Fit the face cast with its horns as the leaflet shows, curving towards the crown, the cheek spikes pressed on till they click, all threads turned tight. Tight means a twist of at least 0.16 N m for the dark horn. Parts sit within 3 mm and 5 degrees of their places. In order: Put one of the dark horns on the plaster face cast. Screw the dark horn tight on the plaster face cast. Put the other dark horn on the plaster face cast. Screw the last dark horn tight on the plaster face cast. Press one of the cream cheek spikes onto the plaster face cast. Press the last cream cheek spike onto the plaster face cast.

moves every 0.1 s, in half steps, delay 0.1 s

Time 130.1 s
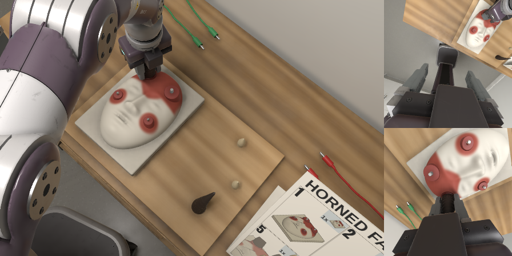C571 R488694352501600500404501471030e472587306 L430628324500600500590499456094e384530291

R498498501500584500500
R498498501500552500540
R498498501500522500540
R499498498500504500537
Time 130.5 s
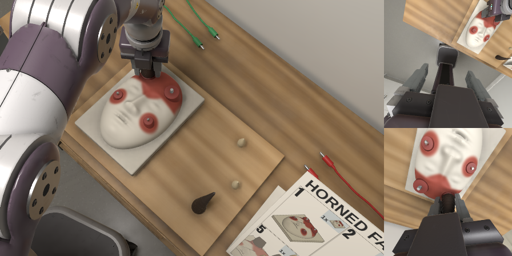C571 R488694353501600500401501513066e472587307 L430628325500600500590499456094e384530291

hold
R498498497500498500500
R499498498
hold
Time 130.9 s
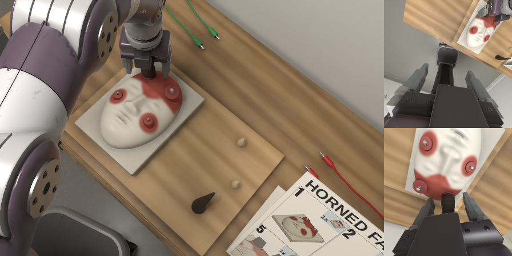C571 R488694353501600500401501511071e472587306 L430628325500600500590499456094e384530291

hold
hold
R499498498500456500500
R499498498500412500500
R499498498500392500500
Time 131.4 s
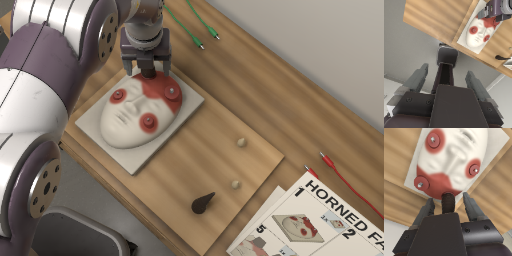C571 R488695353501600500402501481071e472587306 L430628325500600500590499456094e384530291

R498498497501392502500
R499498498501392502500
R499496498500392500500
R499496498500392500500
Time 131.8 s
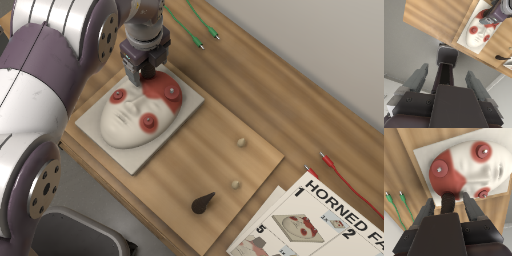C571 R488694353500600500444500417071e472587306 L430628325500600500590499456094e384530291

R499498498500392500500
R499498498500392500500e504496505 Le501500502
R499498498500392500500
R499498498500392500500
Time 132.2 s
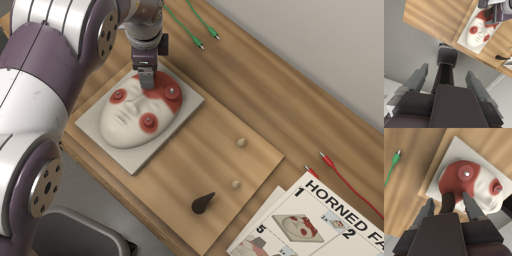C571 R488694353501600500518500402071e472586307 L430628325500600500590499456094e384530291

R499498498500392500500
R499496498500392500500
R500498497500392500500
R500498497500390500500
